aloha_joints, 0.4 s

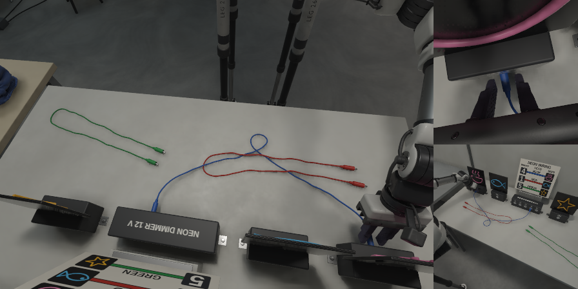R joints -71 95 104 84 -88 -50 164, 838 297 51, 45 1 -89, 2 -100 -1, 29. Torso joints 633. Base. Camera 930 -27 626, -45 -12 -89, -15 99 -5
[-1.247, 1.650, 1.823, 1.472, -1.539, -0.873, 2.857, 0.27, 0.633, 0.000, 0.000, 0.000]

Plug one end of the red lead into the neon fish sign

[-1.322, 1.722, 1.799, 1.586, -1.562, -0.891, 2.725, 0.27, 0.633, 0.000, 0.000, 0.000]
